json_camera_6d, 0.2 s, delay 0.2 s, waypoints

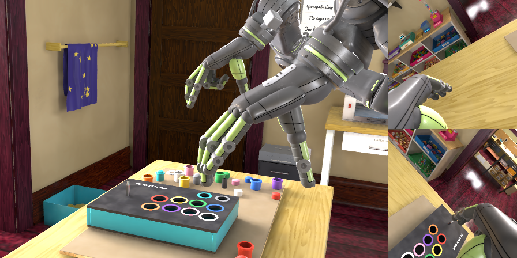R 52 -52 899, -5 97 23, -100 -6 7, 96, tips 15 -12 123, 23 105 124, 6 106 125, -10 40 71, -21 38 68. L 76 55 527, -5 97 23, 100 6 -6, 96, tips 15 12 123, 21 -106 124, 4 -106 125, -13 -107 122, -28 -104 102. Base. Camera 461, 5 -97 -23
{"right": {"position": [0.052, -0.052, 0.899], "rotation": [-0.077, 0.222, -0.972, -0.996, -0.062, 0.065], "gripper": 0.096, "thumb": [0.015, -0.012, 0.123], "index": [0.023, 0.105, 0.124], "middle": [0.006, 0.106, 0.125], "ring": [-0.010, 0.040, 0.071], "little": [-0.021, 0.038, 0.068]}, "left": {"position": [0.076, 0.055, 0.527], "rotation": [0.077, -0.223, 0.972, 0.996, 0.062, -0.065], "gripper": 0.096, "thumb": [0.015, 0.012, 0.123], "index": [0.021, -0.106, 0.124], "middle": [0.004, -0.106, 0.125], "ring": [-0.013, -0.107, 0.122], "little": [-0.028, -0.104, 0.102]}, "base": [0.000, 0.000, 0.000]}

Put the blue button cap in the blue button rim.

{"right": {"position": [0.059, -0.053, 0.922], "rotation": [-0.077, 0.221, -0.972, -0.996, -0.062, 0.065], "gripper": 0.081, "thumb": [0.015, 0.000, 0.124], "index": [0.023, 0.091, 0.125], "middle": [0.006, 0.094, 0.125], "ring": [-0.010, 0.040, 0.067], "little": [-0.021, 0.039, 0.060]}, "left": {"position": [0.076, 0.055, 0.526], "rotation": [0.077, -0.223, 0.972, 0.996, 0.063, -0.064], "gripper": 0.096, "thumb": [0.015, 0.012, 0.123], "index": [0.021, -0.106, 0.124], "middle": [0.004, -0.106, 0.125], "ring": [-0.013, -0.107, 0.122], "little": [-0.028, -0.104, 0.102]}, "base": [0.000, 0.000, 0.001]}
